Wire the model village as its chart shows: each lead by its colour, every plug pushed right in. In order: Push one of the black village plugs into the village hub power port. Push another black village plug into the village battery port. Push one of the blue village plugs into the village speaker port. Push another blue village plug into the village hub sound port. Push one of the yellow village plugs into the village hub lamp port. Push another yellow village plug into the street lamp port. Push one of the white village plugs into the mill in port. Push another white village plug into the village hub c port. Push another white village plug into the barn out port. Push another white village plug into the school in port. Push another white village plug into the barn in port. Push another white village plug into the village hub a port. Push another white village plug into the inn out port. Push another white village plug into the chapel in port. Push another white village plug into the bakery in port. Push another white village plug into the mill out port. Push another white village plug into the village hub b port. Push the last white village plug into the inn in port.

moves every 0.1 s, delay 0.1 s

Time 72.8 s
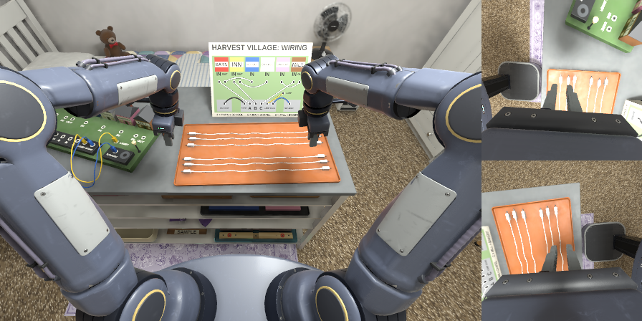C555 R553629359517598500499500400018e567542293 L443629360483599500501500600018e430541294 E500554

hold
hold
hold
hold
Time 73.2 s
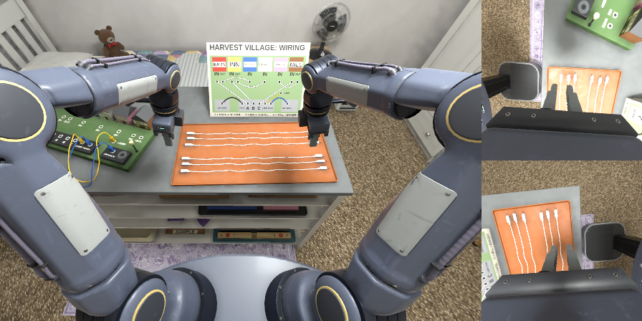C555 R554629359518598500499500400018e568542293 L443629360483599500501500600018e431541294 E500554

R505509502500500495500 L500508501500500505500
R510516503500500489500 L500516501500500511500
R515523504500499484500 L501523502499500516500
R517525504500499481500 L502525502499499519500
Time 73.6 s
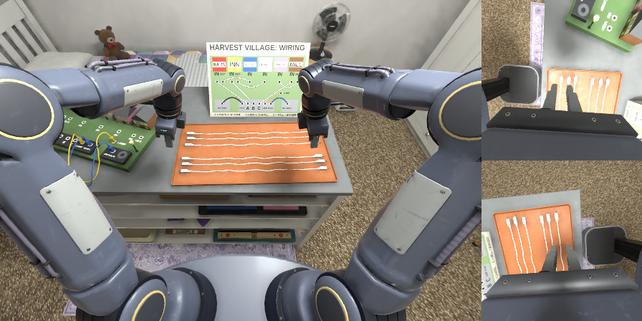C555 R556631360524597500499500400018e566542295 L443631360476597500501500600018e433541296 E500554

R518526504500499481500 L502526501500499520500
R518526505500500480500 L502526501500499520500
R518526505500500480500 L501525502500500520500
R517525505500499481500 L502524502500500519500
